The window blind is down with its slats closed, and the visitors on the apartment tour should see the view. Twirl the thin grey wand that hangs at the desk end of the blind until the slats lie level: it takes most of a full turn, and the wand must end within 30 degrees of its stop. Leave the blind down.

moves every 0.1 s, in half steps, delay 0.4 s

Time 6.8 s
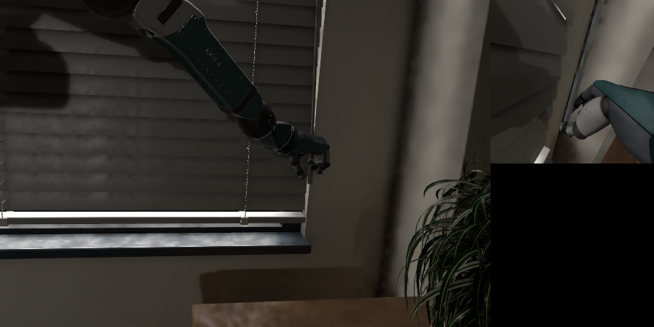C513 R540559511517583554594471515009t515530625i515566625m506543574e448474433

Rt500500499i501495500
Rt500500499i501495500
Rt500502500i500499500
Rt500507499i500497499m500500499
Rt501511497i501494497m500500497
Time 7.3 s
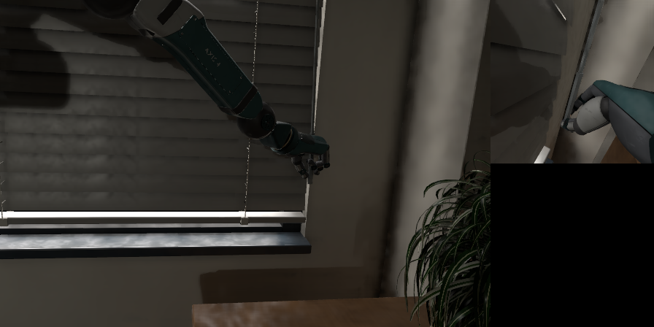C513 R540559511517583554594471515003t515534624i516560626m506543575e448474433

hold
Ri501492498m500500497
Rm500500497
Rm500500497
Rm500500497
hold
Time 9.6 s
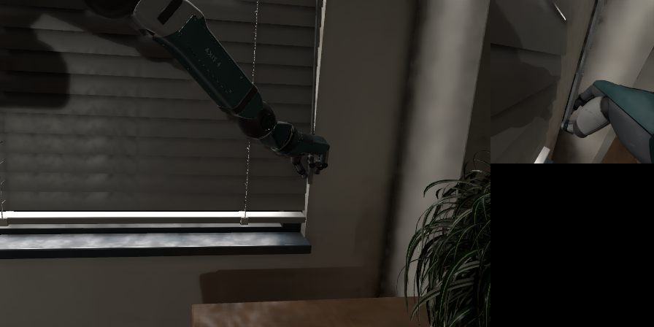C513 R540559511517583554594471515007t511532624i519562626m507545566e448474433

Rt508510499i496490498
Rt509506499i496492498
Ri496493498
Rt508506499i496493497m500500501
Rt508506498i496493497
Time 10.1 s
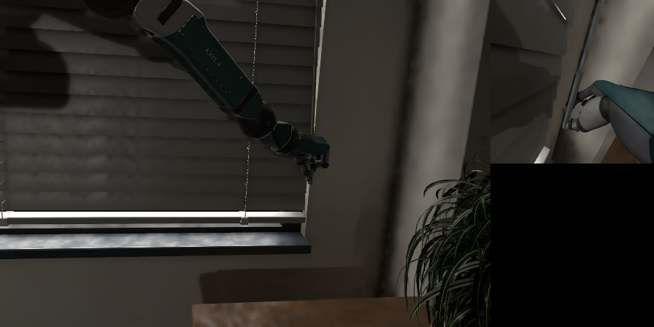C513 R541559511517583554594471515000t506539625i525556626m507545569e448474433

Rt509507498
Rt510507498i497492497
Ri497492497
Rt510509497i497492497
hold
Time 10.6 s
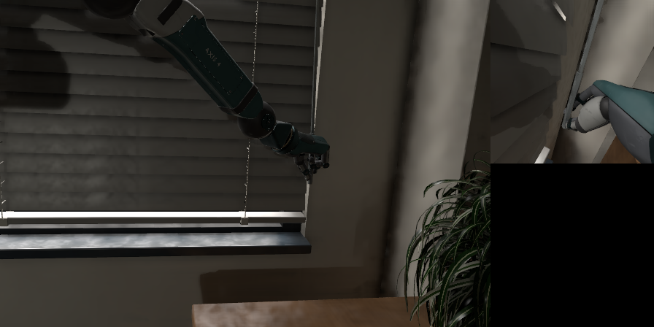C513 R541559511517583554594471515000t508537624i521557626m507545569e448474433

Rt505500500i498501500
Rt505497500i499503500
Rt504496500i499505500
Rt500497499i501504499
Rt494499500i505502500
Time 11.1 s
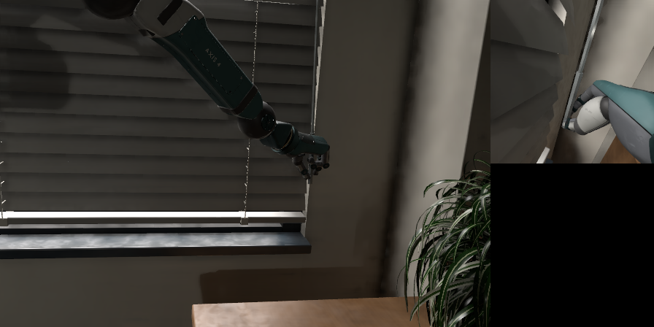C513 R541559511517583554594471515002t513534625i516559626m507545570e448474433

Rt489502500i509498500
R500500500t489505500i510495500
Rt494507500i506494500
Rt501508499i501493499
Rt506509499i496491498
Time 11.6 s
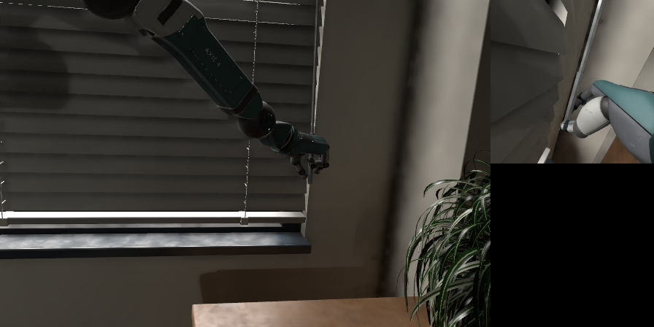C513 R540559512517583554594471515007t510532625i521562626m507545570e448474433

Rt508509498i495490497
Rt509506499i496493498
Ri496493498
hold
Rt508507498i496493497
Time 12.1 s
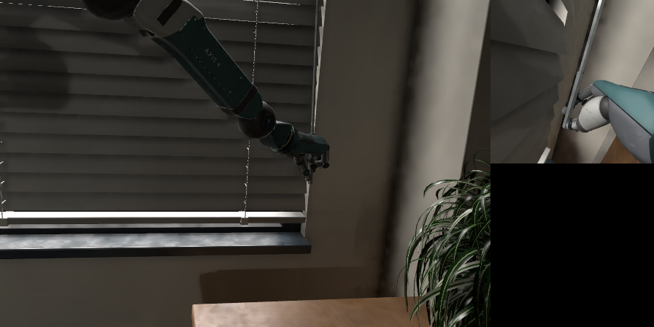C513 R540559512517583554594471515000t506538624i525556626m507545570e448474433

Rt509508498
Rt510508497i497493496
Rt510509497i497492497
hold
hold
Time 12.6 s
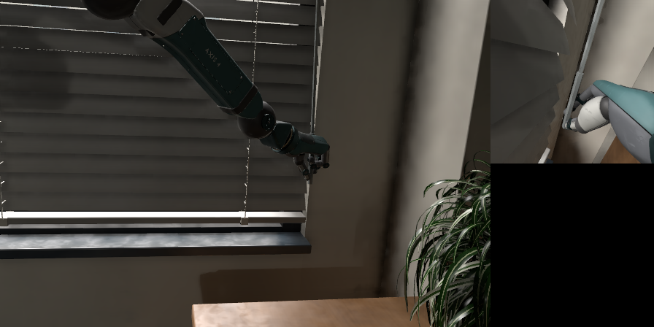C513 R541559512517583554594471515000t508536625i520557626m507545570e448474433

Rt504499500i499502500
Rt503496500i499505500
hold
Rt497498500i503503500
Rt491501500i508500500
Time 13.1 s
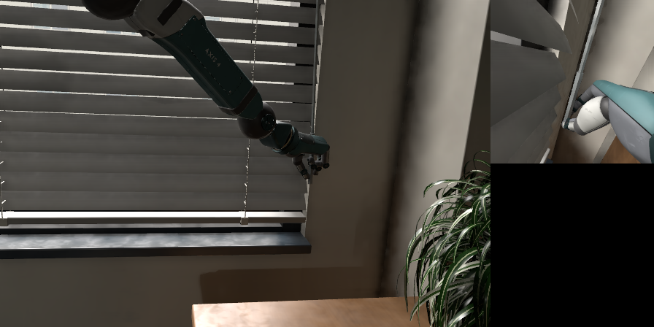C513 R541559511517583554594471515002t514534625i516558626m507545570e448474433

Rt488504500i510496500
Rt492506500i508494500
Rt498507499i503494499
Rt504509499i497492498
Rt507510498i495491497
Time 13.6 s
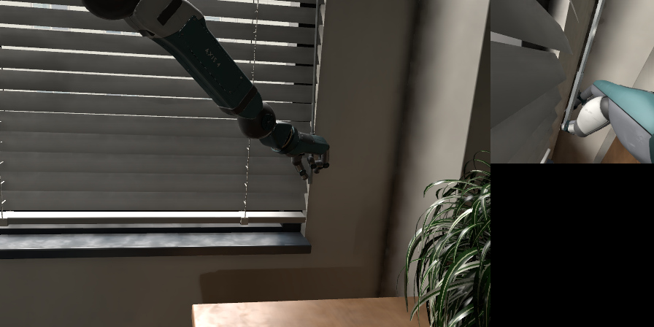C513 R540559512517583554594471515005t507533625i523561626m507545570e448474433

Rt509507499i496493498
hold
Ri497493498
Rt508507498i496493497
Rt509507498i496493497
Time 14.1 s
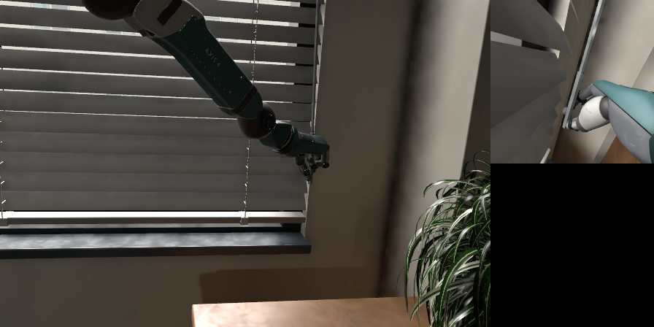C513 R540559512517583554594471515000t506538624i524556626m507545570e448474433

Rt510508497i497492497
Ri497492497
Rt509509497
Rt508510497
Rt505500500i498501500
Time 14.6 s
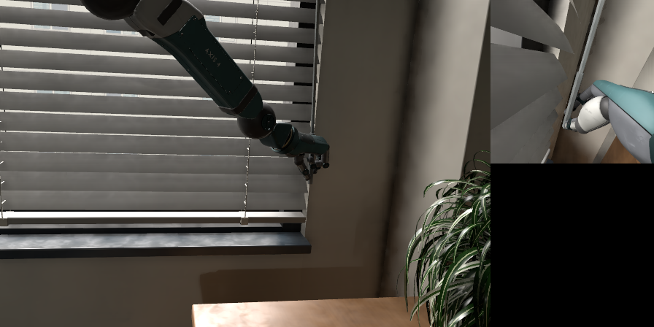C513 R541559512517583554594471515001t510536625i519557626m507545570e448474433

Rt504497500i498504500
Rt504496500i499505500
Rt499497500i501504500
Rt493500500i506501500
Rt489503500i510497500
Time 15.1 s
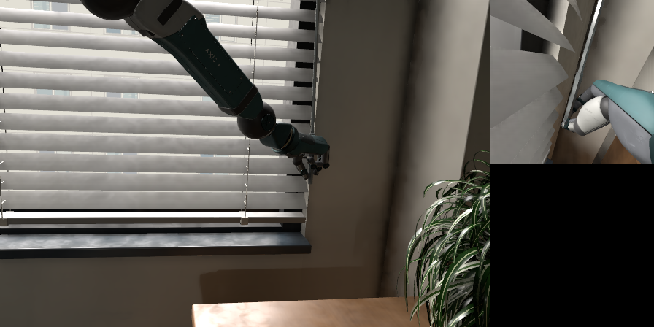C513 R540559512517583554594471515004t515533625i516560626m507545570e448474433

Rt490506500i510495500
Rt495507499i505494499
Rt502508499i499493499
Rt507509499i496491498
Rt508509499i495491498
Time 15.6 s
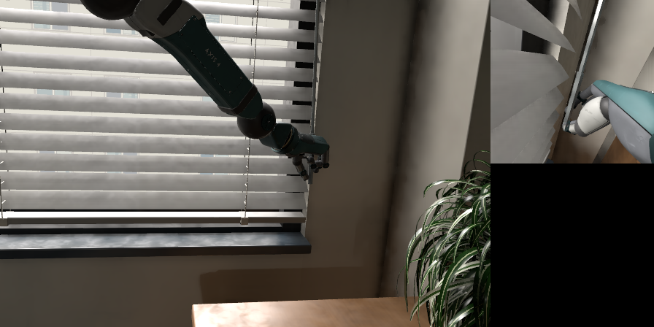C513 R540559512517583554594471515004t506534625i525560626m507545570e448474433

Rt508506499i496493498
Rt508506499
Rt509506498i497493497
Rt509507498i496493497
Rt509508498i496493497
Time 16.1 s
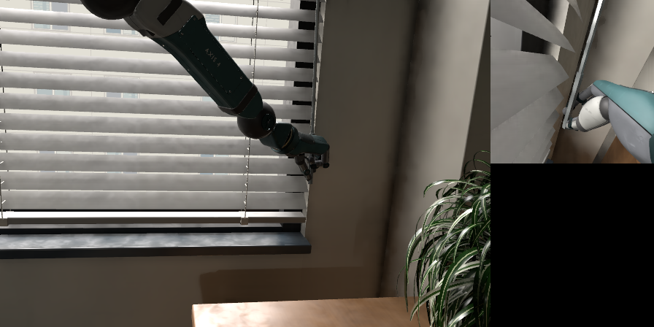C513 R540559512517583554594471515000t506538625i524556626m507545570e448474433

Rt510508497i497492497
Ri497492497
Rt509510497
hold
Rt504499500i499503500
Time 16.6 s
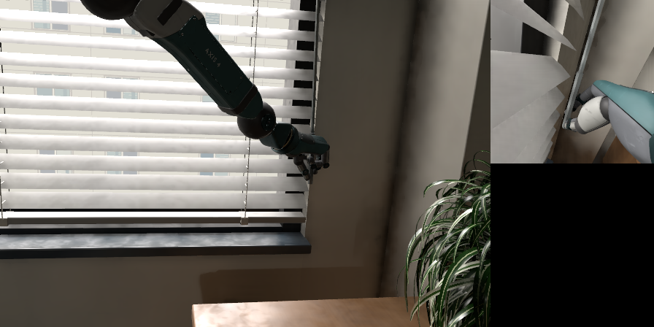C513 R541559511517583554594471515000t510536625i519557626m507545570e448474433

Rt503496500i499506500
Rt502496500i500505500
Rt496498500i504502500
Rt491502500i509498500
Rt489505500i511495500
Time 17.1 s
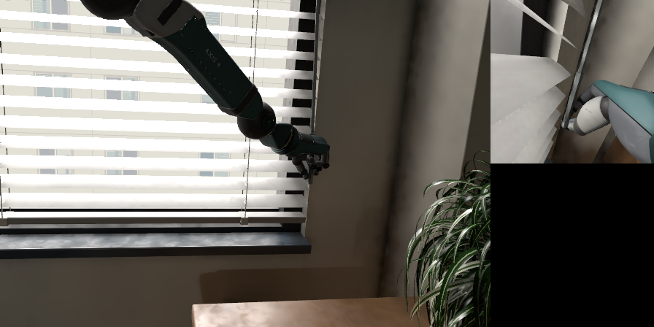C513 R540559512517583554594471515004t515533625i515560626m507545570e448474433

Rt492506500i507494500
Rt499507499i501494499
Rt505509499i496492498
Rt508510498i495491497
Rt509507499i496493498
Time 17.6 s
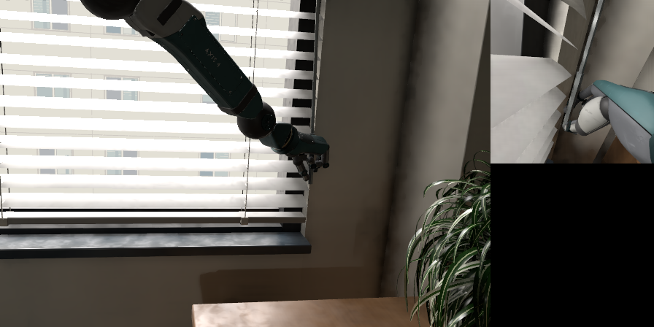C513 R540559512517583554594471515001t504535625i527558626m507545570e448474433

hold
Rt509506499i497493498
Rt509507498i497493497
Ri496493497
Rt509508497i496492497
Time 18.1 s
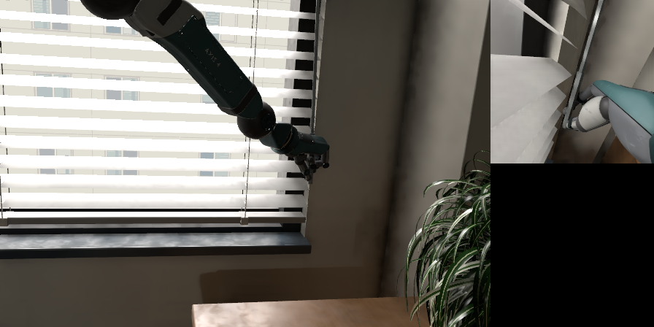C513 R540559512517583554594471515000t506538625i523556626m507545570e448474433

Rt510509497
Ri498492497
hold
Rt505499500i499501500
Rt504497500i499505500
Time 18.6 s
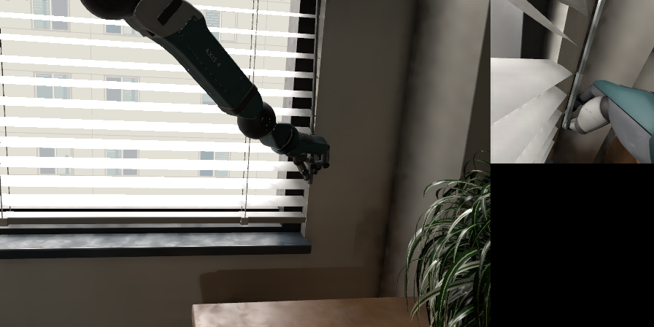C513 R541559512517583554594471515001t510536625i518558626m507545570e448474433

Rt503496500i499505500
R500500500t498498500i502503500
Rt492500500i507500500
Rt489504500i510497500
Rt490506500i509495500
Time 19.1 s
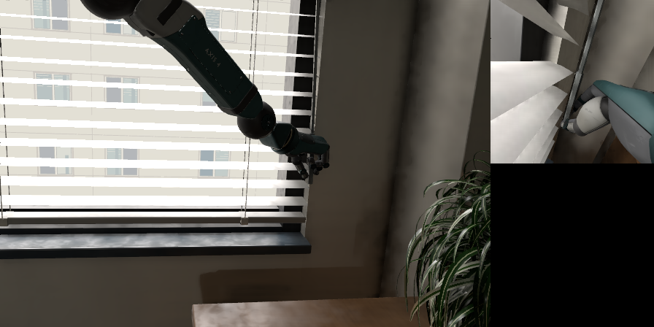C513 R540559512517583554594471515007t516532625i516562626m507545570e448474433

Rt497507499i504494499
Rt503508499i498492499
Rt508509498i495490497
Rt509507499i495491498
Rt508506499i497493498
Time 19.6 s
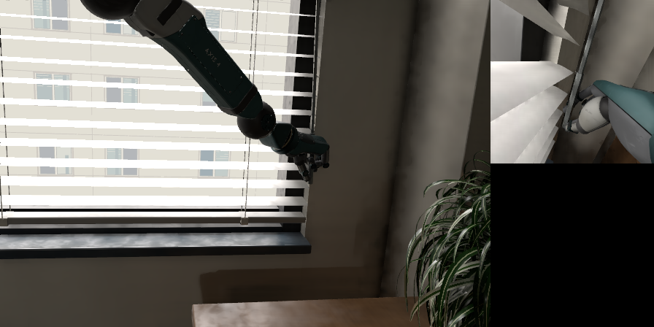C513 R541559512517583554594471515000t504536625i527558626m507545570e448474433

Ri497493498
Rt509506499i497493497
Rt509506498i496493497
Rt510507498i496493497
hold
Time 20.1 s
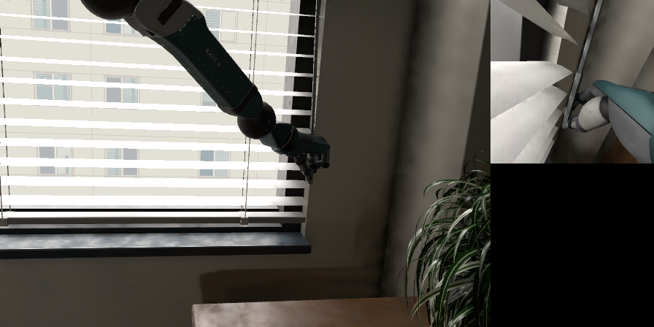C513 R541559511517583554594471515000t507538625i523556626m507545570e448474433

Rt510508497i497492497
Ri499492497
Rt507499500i499501500
Rt506497500i499504500
Rt506495500i499505500
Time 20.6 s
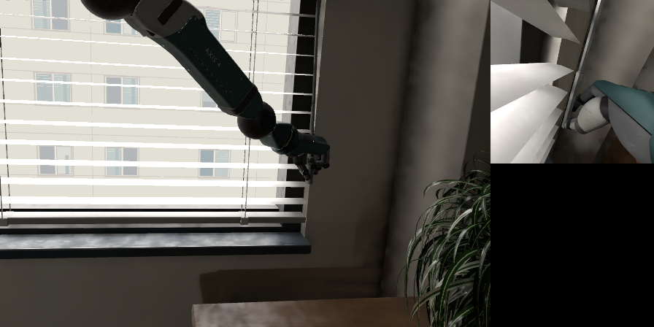C513 R541559511517583554594471515000t510536624i516557626m507545570e448474433

Rt501497500i501504500
Rt494499500i505501500
Rt489502500i509498500
Rt489505500i510495500
R500500500t494506500i506494500
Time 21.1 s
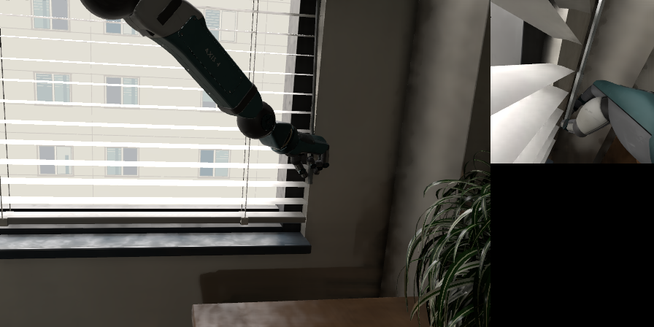C513 R540559512517583554594471515007t516532624i516562626m507545570e448474433

Rt501508500i500493499
Rt506509499i496490497
Rt508510499i495489497
R499498501t508506499i496493498
Rt508506499
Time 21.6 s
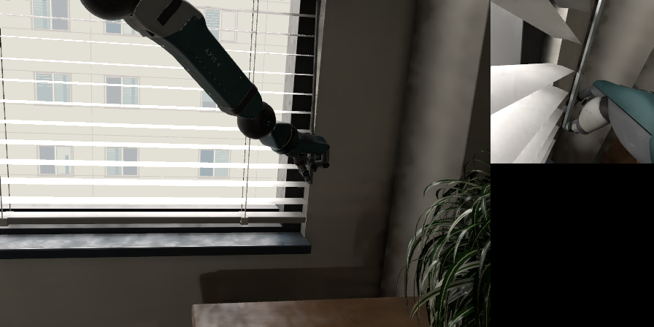C513 R541559511517583554595471515000t505538625i526557626m507545570e448475433

Rt509506498i497493497
Ri496493497
Rt510507498
Rt511507498i496493497
Ri497492497
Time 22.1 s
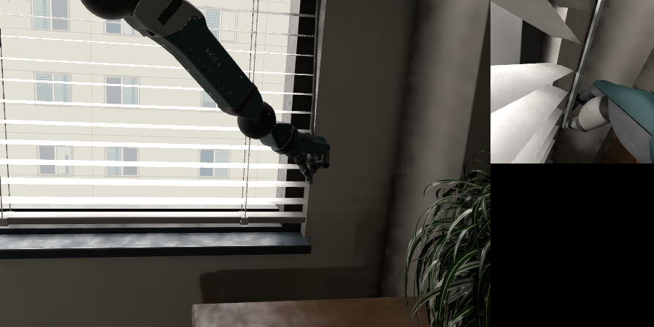C513 R541559512517583554594471515000t506538624i523556626m507545570e448474433

Rt511507498
Rt511507498
Rt508496501i499502500
R499496501t508493501i499505500
Rt506494501i499505500
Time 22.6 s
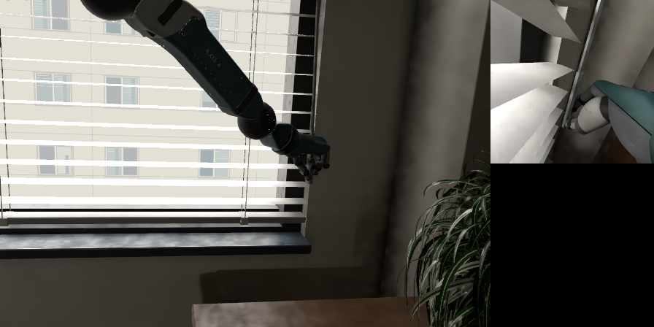C513 R541559511517583554595471515000t508538624i516557626m507545570e448475433

Rt498498500i503503500
Rt491501500i508500500
R500500500t489504500i511496500
R500500500t492506500i508494500
Rt498507499i502494499
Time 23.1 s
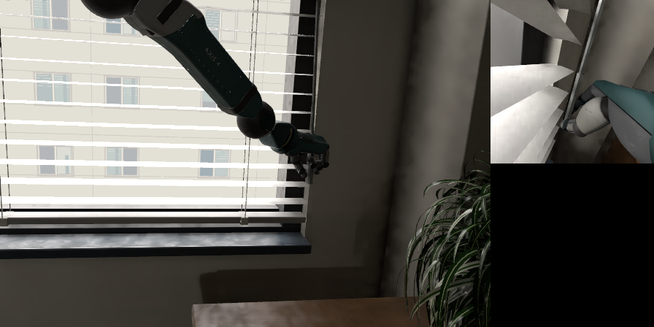C513 R540559512517583554594471515007t515531625i516562626m507545570e448474433

Rt504509499i497491498
Rt508510498i495489497
Rt509507499i496492498
hold
R499500501i497493498
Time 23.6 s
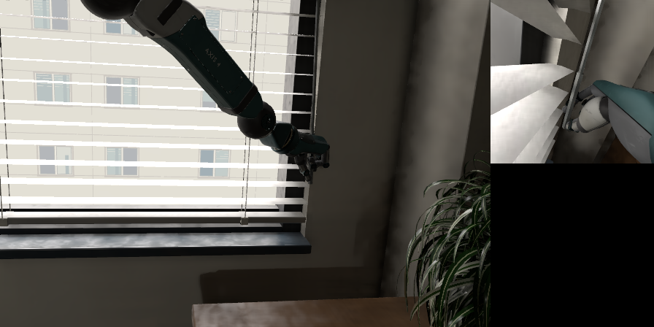C513 R541559511517583554595471515000t505538625i525556626m507545570e448474433

Rt509506498i497493497
Ri496493497
R500500500t511507498i496493497
Rt511507498i496492497
Rt511507498i497492497
hold
Rt508506498
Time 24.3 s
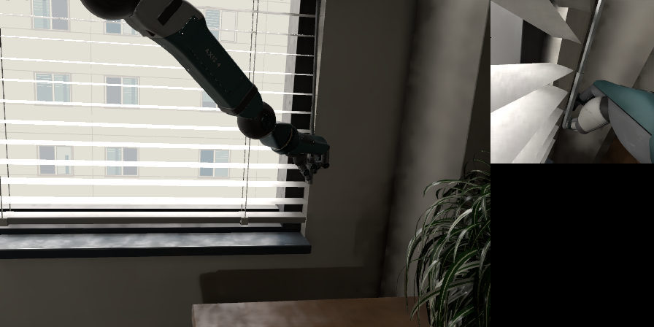C513 R541559511517583554594471515000t507538624i520557626m507545570e448474433

Rt507501500i500498499
Rt507494501i499504500
Rt507493501i499506500
hold
hold
Rt500499500i501501500
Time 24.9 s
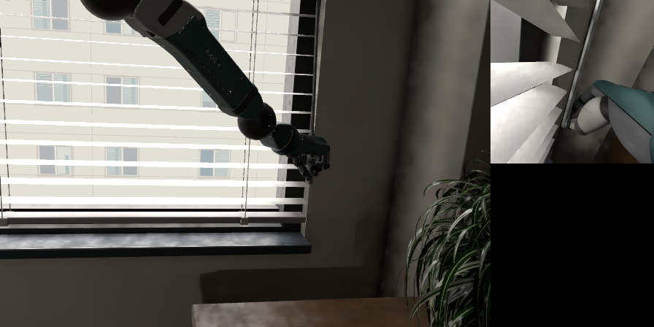C513 R541559511517583554595471515000t510537624i516558626m507545570e448474433

R500500500
Ri499500500m500500501
Rt499500500i499500500m500499504
hold
R500498497t499496500i500504500m500499503
